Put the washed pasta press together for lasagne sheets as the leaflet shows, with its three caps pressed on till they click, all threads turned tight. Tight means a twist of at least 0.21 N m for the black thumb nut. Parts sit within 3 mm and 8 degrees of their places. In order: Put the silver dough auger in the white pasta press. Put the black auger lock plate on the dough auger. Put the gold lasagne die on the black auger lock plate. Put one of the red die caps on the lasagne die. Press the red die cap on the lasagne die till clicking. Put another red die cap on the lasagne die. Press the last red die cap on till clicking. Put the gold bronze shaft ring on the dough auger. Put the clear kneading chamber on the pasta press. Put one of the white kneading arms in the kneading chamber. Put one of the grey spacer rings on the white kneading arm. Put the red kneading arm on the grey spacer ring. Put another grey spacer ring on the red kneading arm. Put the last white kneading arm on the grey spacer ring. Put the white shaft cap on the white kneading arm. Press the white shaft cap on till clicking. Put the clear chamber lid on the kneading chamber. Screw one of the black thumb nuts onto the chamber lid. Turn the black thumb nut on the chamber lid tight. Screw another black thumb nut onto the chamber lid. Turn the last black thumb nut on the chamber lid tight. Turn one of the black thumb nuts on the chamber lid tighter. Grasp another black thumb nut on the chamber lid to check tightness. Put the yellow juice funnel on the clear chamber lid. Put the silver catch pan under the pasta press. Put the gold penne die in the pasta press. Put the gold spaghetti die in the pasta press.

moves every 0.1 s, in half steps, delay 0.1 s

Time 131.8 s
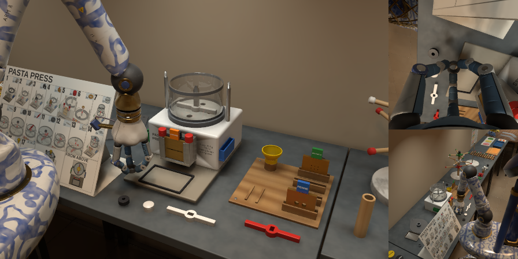C529 R452638461494600503566501575019t500484646i515509645m484509645e416507450

R539404544497492500500
R542408548497490500500
R546412550500490500500
R550414555500490500500
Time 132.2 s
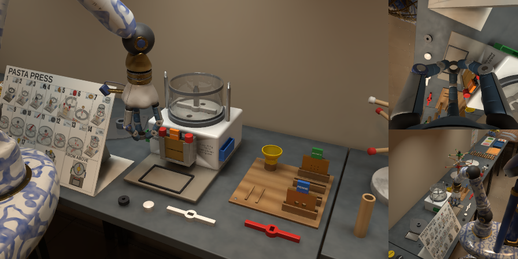C529 R460618470495600502561502579019t500484646i515509645m484509645e407502446

R552416558500492500500
R554424564499492498500
R558430566499492498500
R562438571500490500500e531530547
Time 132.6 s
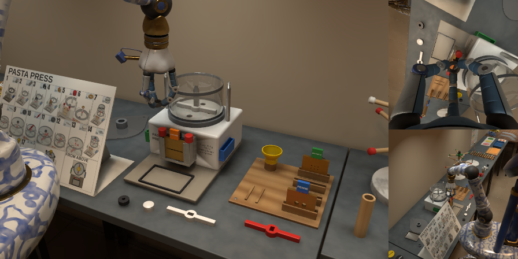C529 R471601482495600501556502583019t500484646i515509645m484509645e407503448

R566448573500490500500
R571464579502492499500
R574482580502492499500
R566506573502492499500
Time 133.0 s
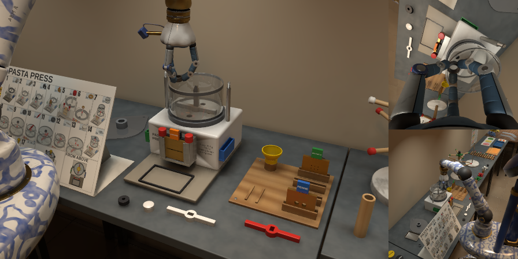C529 R485591498495600500551502586019t500484646i515509645m484509645e416511458

R558524562502492499500
R537530542
R520528523
R509516508502498499500
